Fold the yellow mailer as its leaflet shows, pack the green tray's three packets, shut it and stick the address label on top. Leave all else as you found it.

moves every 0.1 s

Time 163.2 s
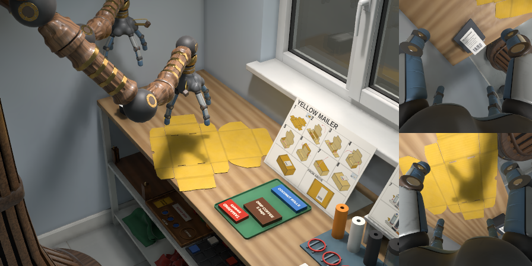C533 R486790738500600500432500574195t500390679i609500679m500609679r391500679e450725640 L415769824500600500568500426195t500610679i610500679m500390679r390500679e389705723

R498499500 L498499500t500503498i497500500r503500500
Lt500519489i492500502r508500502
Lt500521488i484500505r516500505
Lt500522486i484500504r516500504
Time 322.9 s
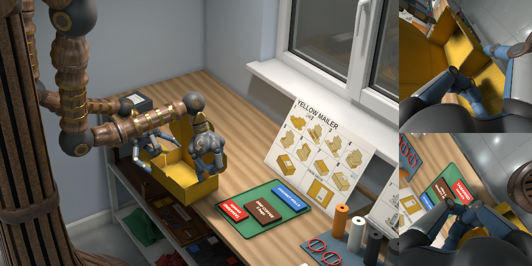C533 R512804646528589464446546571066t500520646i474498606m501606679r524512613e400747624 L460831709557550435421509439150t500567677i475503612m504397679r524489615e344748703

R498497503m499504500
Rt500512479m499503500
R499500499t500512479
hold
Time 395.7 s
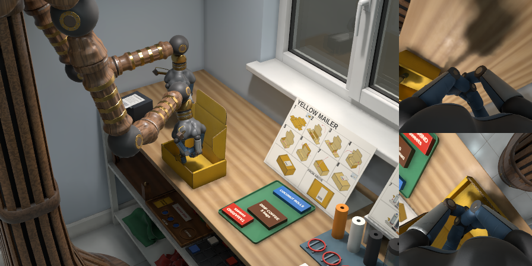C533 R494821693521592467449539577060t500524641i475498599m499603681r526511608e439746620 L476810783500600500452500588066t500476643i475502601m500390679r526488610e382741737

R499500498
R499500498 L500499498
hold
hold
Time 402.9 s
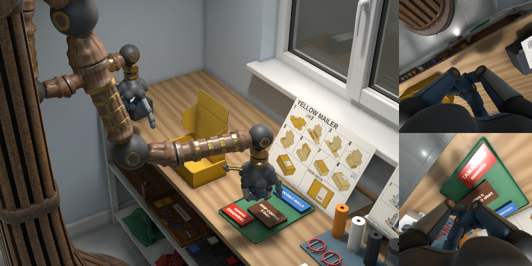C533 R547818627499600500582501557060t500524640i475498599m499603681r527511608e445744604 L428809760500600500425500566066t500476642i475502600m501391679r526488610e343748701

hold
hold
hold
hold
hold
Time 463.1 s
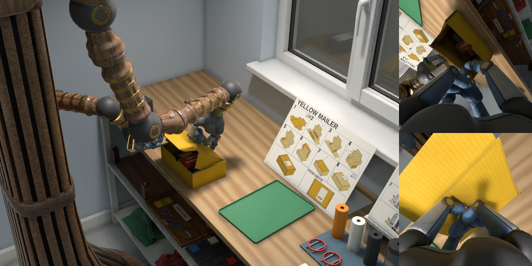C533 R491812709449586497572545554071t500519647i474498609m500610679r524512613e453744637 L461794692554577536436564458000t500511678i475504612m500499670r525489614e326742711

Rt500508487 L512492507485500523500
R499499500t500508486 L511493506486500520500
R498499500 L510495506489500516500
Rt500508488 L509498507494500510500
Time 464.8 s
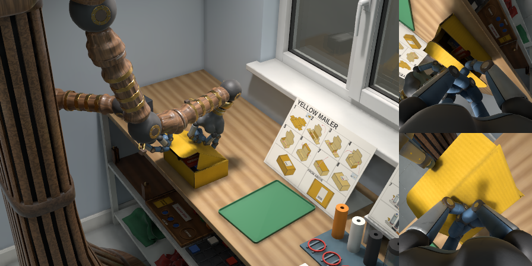C533 R491812709449586497571544554077t500519645i474498609m500616676r524512613e453744637 L468804697551579534434562456000t500512679i475504612m500500668r525489614e334745709

Rt500508488 L508520505508500488500
Rt500508487m500491504 L510517507508500486500
Rt500508486 L510513508509500485500
Rt500508486 L511509508509500486500
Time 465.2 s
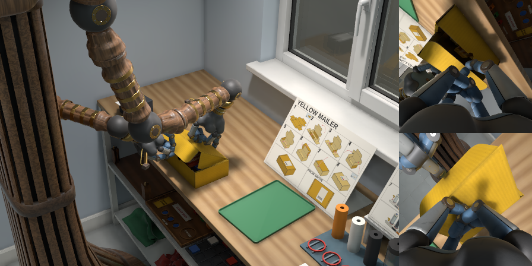C533 R491812709449586497572544554077t500519645i474498609m500616676r524512613e453744637 L472811699565563543448578465000t500513679i475504612m500501667r525489614e333744710

Rt500508488 L513506508507500488500t500487493
L515505510503500495500t500481490
L517504511498500503500t500478488
Rt500508486 L509496506498500503500
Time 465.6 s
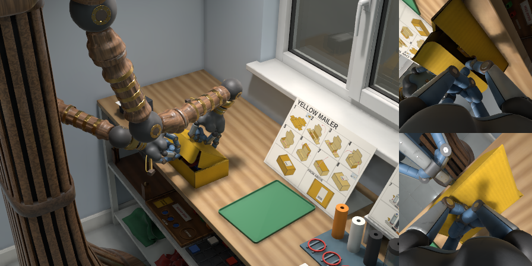C533 R491811709449586497571544554077t500519646i474498609m500616677r524512613e454744638 L477815703569556546453583469000t500513680i475504612m500501667r525489614e337745711

Rt500508486m501491503 L495487497501500497500t500478488
Rt500508487 L486480491504500493500
Rm500492503 L485475491505500492500
L494474496504499493500t500480489
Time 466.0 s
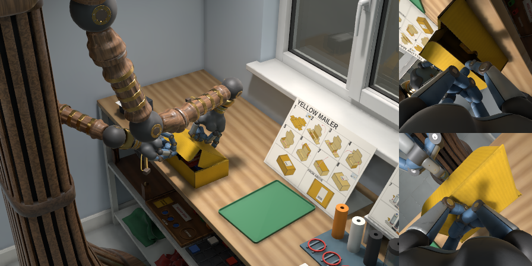C533 R492811710449586497571544554074t500519645i474498609m500613678r524512613e454743638 L472809699573550547458586473000t500512681i475504612m500501668r525489614e331744710

Rt500505493m500492503 L506476504t500482490
L513485509t500484491m500511491
L516496511t500486493m501509494
L517504511t500488493m501507497
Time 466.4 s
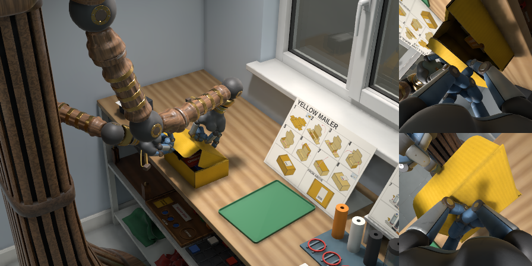C533 R492811710449586497571544554074t500519645i474498609m500613678r524512613e455743638 L474804701573548548460588473000t500515682i475504612m500511656r525490614e331744711

Rm500491503 L517507512t500489494m501506498r501505499
Rt500503495 L515504510t500491495
L510499507501500499500m501503501r500505500
Rt500503495 Lm501500503
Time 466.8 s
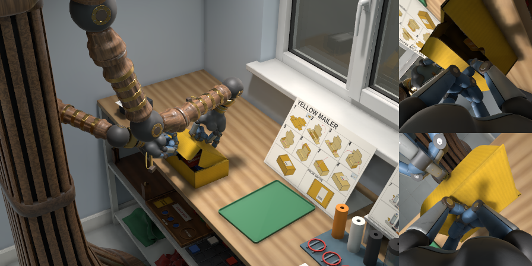C533 R492810710449586497571544554074t500519646i474498608m500612678r524512613e455743638 L478808703574548548460588474000t500517683i475505612m500514655r526491613e335745711

hold
hold
Ri501502505m500491503
Rt500502497 L503495503
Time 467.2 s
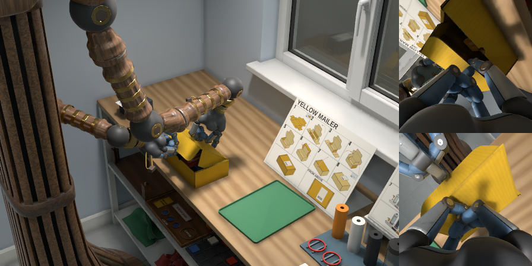C533 R492810710449586497571544554073t500519645i474498609m500612678r524512613e455743638 L477808703574547548460588474000t500518683i475505612m500514655r525492612e335745711

L498496499
Rt500502497 L493497496
Rm500491503 L490499494
L489500493499499502500
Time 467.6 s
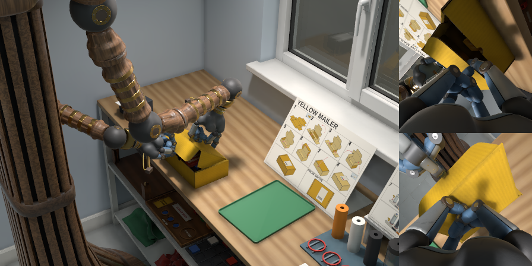C533 R491811709450586497572544554074t500517647i474498609m500611678r524512613e453744637 L474808701574547548461588474000t500516683i475505612m500514656r525492613e333744711

L489500493496499507500
Rt500504495 L489498494492500511500
L489497495489500516500
Rt500503496 L490495494489500517500
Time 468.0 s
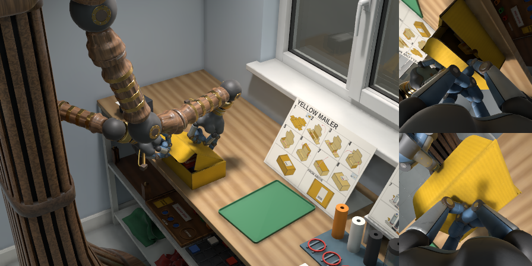C533 R490812709449586497571544554068t500518647i474498610m500605680r524512613e453744637 L470808698565563543447578465000t500516683i475505612m500513656r525491613e330743709

L491492494491500514500
L493488495493500511500
L494486495495500508500
L494487496496500506500
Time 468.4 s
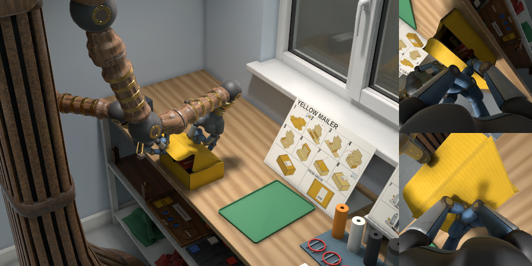C533 R490812709449586497571545554066t500517648i474498609m500603681r524512613e453744637 L466804695553578535435563458000t500516682i475505612m500512658r525491613e332744708

L496493498
hold
hold
L503502502503500495500
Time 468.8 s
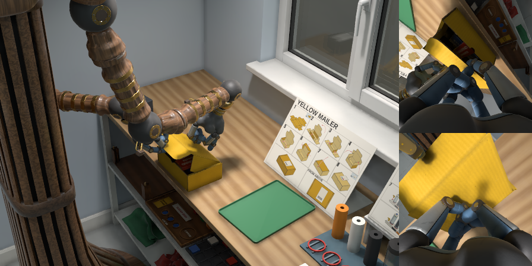C533 R490812709449586497571545554066t500517647i474498610m500603681r524512613e453744637 L465802695551580533433560456000t500516682i475505612m500512658r525491613e332744708

L506505505507500490500
L506509505508500488500e496500505
L506511505508500487500
L507512505508500487500
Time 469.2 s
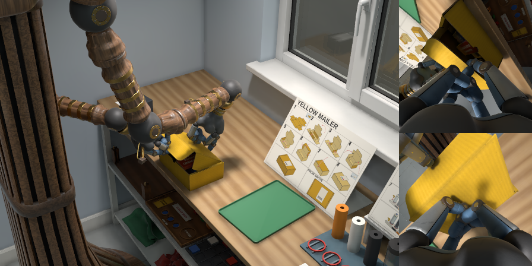C533 R490812709449586497571545554066t500517647i474498610m500603681r524512613e453744637 L469805697563566541445575464000t500516682i475505612m500513657r525491613e330744709

L508512506508500488500
L509511506507501489500
L509510506506501489500
L510509506506500490500
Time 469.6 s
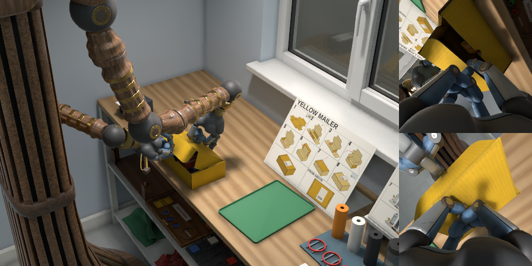C533 R490812709449586497571544554067t500517648i474498609m500604680r524512613e453744637 L473810700573550547458587473000t500515682i475505612m500513657r525491613e332744711

Rm500498501 L511508507506500491500
L512507508505500492500
L512505507504500494500
L508502505502500496500
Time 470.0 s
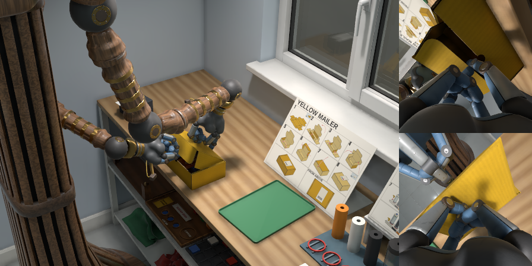C533 R491812709449586497571544554067t500518646i474498610m500604681r524512613e453744638 L478813703578537551469593480000t500516682i475505612m500513657r525491613e339746712

Lt500494497i499496502m500495506
Lm500493507
Lm499491508
Lm499491509
Lm499491509
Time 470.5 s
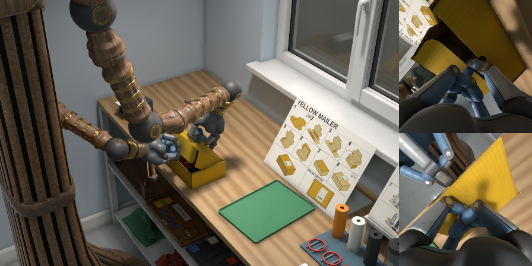C533 R491812709449586497571544554067t500517647i474498609m500604681r524512613e453744638 L479813704579535551470593480000t500516682i475506613m500511658r525491613e339746712

R499499500 L499499500
hold
hold
hold
Lt500494496m500493507
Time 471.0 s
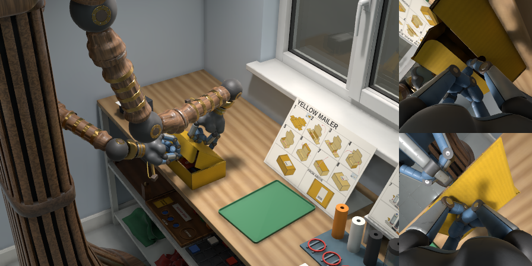C533 R491812709449586497571545554067t500517647i474498609m500604681r524512613e454744638 L479813704579535551470594480000t500516682i475506613m500510659r525491614e339746712

R498501499 Lm500494506
R498502499 L502500502t500493496m500495505
R497503498 L503500502t500491495m500496505
L503498502t500488494m500496505
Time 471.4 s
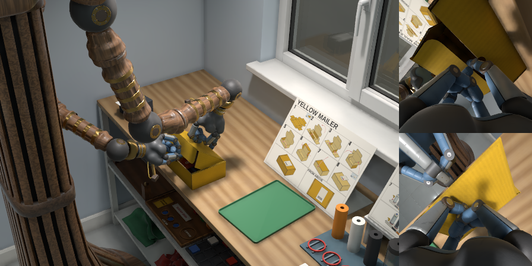C533 R491812709449586497571544554066t500518646i474498610m500604681r524512613e454744638 L479814704579536551470593480000t500516682i475506613m500511659r525491614e340746712

R497503499 Lt500486493m499497505
Lt500484492
L501498501500500500500
hold
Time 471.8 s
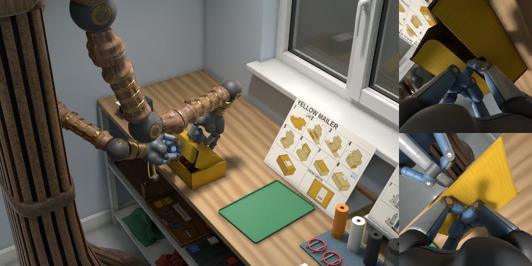C533 R491812709449586497571544554067t500517648i474498609m500604681r524512613e453744638 L480814704579536551470593481000t500515682i475506613m500511660r525491614e340746712

Lt500493496m500500501
Lm500499502
L504497503500499501500t500492496
Rt500503497 L508496505499499502500t500489495m500497504
L502496502t500487493m499496505
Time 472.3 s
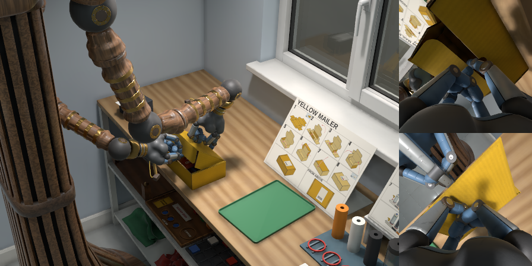C533 R491812709449586497571544554067t500518647i474498609m500604681r524512613e454744638 L481814705578537551469593480000t500517683i475506613m500512659r525492614e341746712

Rt500503496 L492497495499500501500t500486493m499494507
L486496492498500503500
L485493491496500506500
L486490491494499508500
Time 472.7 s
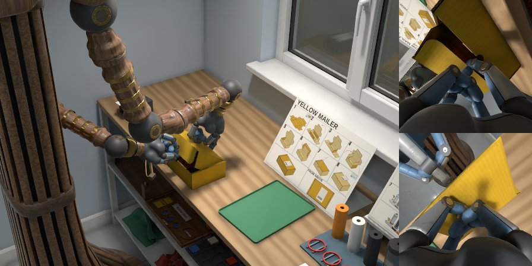C533 R491812709449586497571544554067t500518646i474498609m500604681r524512613e453744637 L476813702576542549464591477000t500516682i475506613m500510661r525491614e336745711

L487488492494499510500
R498502499 L489487493494500511500
L490487494493500510500
Rt500503496 L494490496495500506500
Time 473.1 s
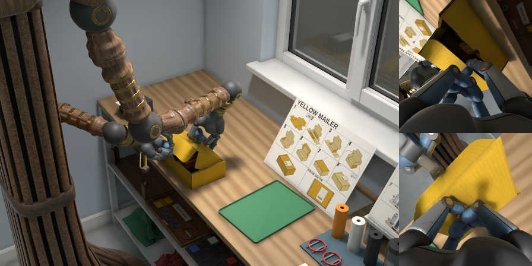C533 R491812709449586497571544554067t500517647i474498609m500604681r524512613e453744637 L471808699568558545452582468000t500516682i475506613m500510661r525491614e331744709

hold
L499499500500500501500
Rt500503496
Lt500504499m500501499
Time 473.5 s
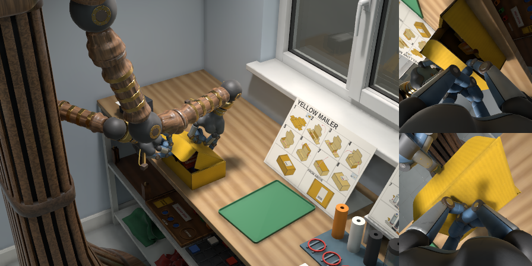C533 R491812709449586497571544554067t500518647i474498610m501604681r524512613e453744637 L471808698567560544450580467000t500516682i475506613m500510661r525491614e331744709

Lt500512502m500501498
Lt500512502m500501498
Lt500512502m500501499
Lt500512501
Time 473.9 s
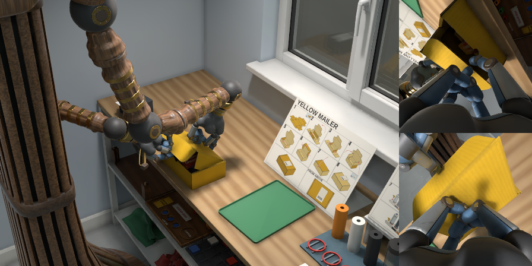C533 R491813709449586497571544554068t500517648i474498609m501604681r524512613e453744637 L471807699567560544450580467000t500528684i475506613m500510660r525491614e331744709

Lt500506500m500501500
Rt500503496 Lt500500498m500501501
Lt500494497m500500501
Lm500500502
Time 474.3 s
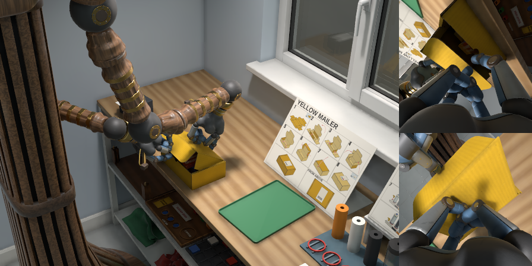C533 R491813709449586497571544554067t500517647i474498610m501604681r524513613e453744637 L471807698567560544450580467002t500531683i475506613m500510661r525491614e331744709

hold
hold
Lm500501498
Lm500501497
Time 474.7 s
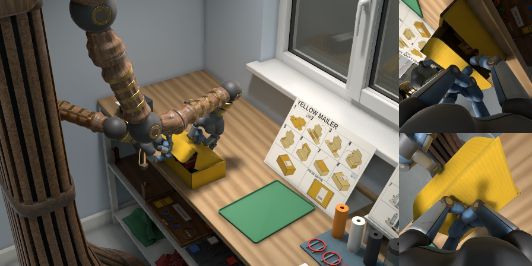C533 R491813709449586497571544554068t500517649i474498609m501604681r524513614e453744637 L471807698567560544450580467000t500529681i475506613m500510662r525491614e331744709

L499499499m500500497
L493499496
L486497492501500499500m500501500
L485491491502501497500t500498499m500501501
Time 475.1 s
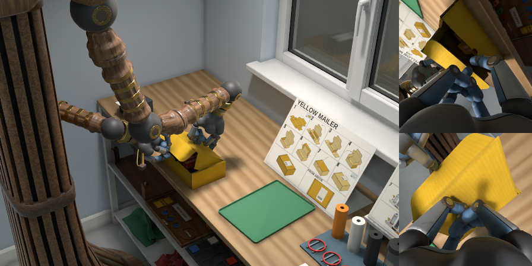C533 R491813709449586497571544554067t500517648i474498610m501604681r524513614e453744637 L468807697567560544450580467000t500529681i475506613m500510660r525491614e329743709

L489484493502501496500t500495497
L493479496503500496500t500495497
L498477499503499495500t500496496
Rt500503496 L504480503503500495500t500496497
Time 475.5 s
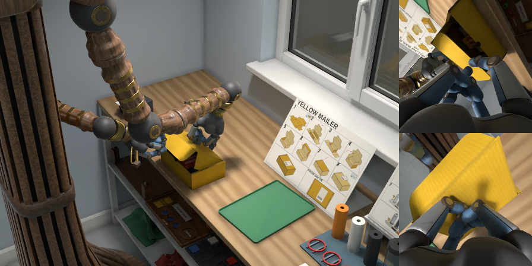C533 R490813709449586497571544554067t500517648i474498610m500604681r524513614e453744637 L465798695571554546455584471000t500524678i475506613m500510661r525491614e324742709

L509485506503500496500t500497497
L507491505t500497498
L503496502t500498499
hold
